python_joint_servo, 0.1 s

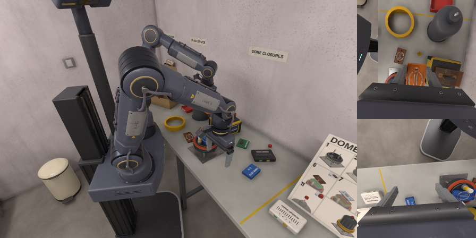R joints -7 20 4 110 -26 57 0, 407 -188 1030, -1 -1 -100, -43 90 0, 100. L joints -30 26 -16 100 -23 70 -38, 423 174 1067, -8 19 -98, 91 42 1, 50. Torso joints 573. Base. Camera 233 -689 1548, 4 84 -54, 99 -9 -7
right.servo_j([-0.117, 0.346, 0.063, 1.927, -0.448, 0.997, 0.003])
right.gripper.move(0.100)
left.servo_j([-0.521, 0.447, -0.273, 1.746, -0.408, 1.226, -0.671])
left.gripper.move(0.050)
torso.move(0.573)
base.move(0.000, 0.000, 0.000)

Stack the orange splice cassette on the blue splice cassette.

right.servo_j([-0.116, 0.345, 0.063, 1.927, -0.447, 0.997, 0.002])
left.servo_j([-0.613, 0.516, -0.224, 1.745, -0.370, 1.222, -0.530])
left.gripper.move(0.040)
